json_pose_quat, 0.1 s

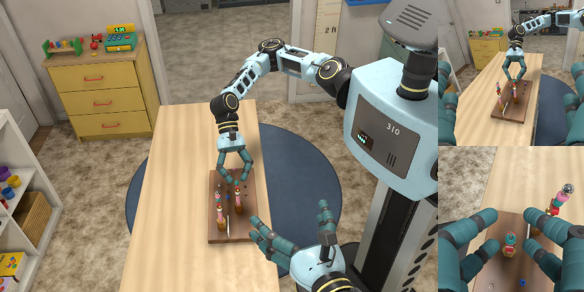R 436 -187 182, 22 72 -65, 97 -26 3, 24, tips 19 -20 131, 19 20 131, -19 20 131, -19 -20 131. L 484 155 407, -14 -99 -10, -99 15 -8, 112, tips 19 66 131, 19 -66 131, -19 -66 131, -19 66 131. Base. Camera 720 483 943, -26 -71 -66, -91 41 -9
{"right": {"position": [0.436, -0.187, 0.182], "rotation": [0.241, -0.717, -0.560, -0.339], "gripper": 0.024, "thumb": [0.019, -0.020, 0.131], "index": [0.019, 0.020, 0.131], "middle": [-0.019, 0.020, 0.131], "ring": [-0.019, -0.020, 0.131]}, "left": {"position": [0.484, 0.155, 0.407], "rotation": [0.487, 0.464, -0.579, 0.460], "gripper": 0.112, "thumb": [0.019, 0.066, 0.131], "index": [0.019, -0.066, 0.131], "middle": [-0.019, -0.066, 0.131], "ring": [-0.019, 0.066, 0.131]}, "base": [0.000, 0.000, 0.000]}

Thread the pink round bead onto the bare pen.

{"right": {"position": [0.421, -0.233, 0.175], "rotation": [0.239, -0.719, -0.557, -0.340], "thumb": [0.019, -0.021, 0.131], "middle": [-0.019, 0.021, 0.131], "ring": [-0.019, -0.021, 0.131]}, "left": {"position": [0.483, 0.155, 0.407]}}
